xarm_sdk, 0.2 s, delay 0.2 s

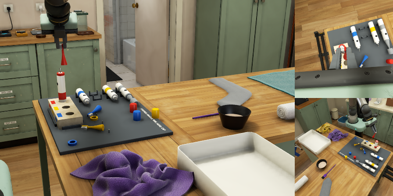R 356 498 263, 11 59 -80, 98 -18 0, 12. Base. Camera 142 -773 524, 36 87 -34, 92 -38 0
arm.set_servo_cartesian([355.9, 497.8, 262.6, 179.8, -36.7, 79.9])
arm.set_gripper_position(89)
base.move(0.0, 0.0, 0.0)

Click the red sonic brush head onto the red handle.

arm.set_servo_cartesian([348.1, 525.0, 252.6, 180.2, -47.7, 88.9])
arm.set_gripper_position(0)
base.move(0.0, 0.2, 0.0)
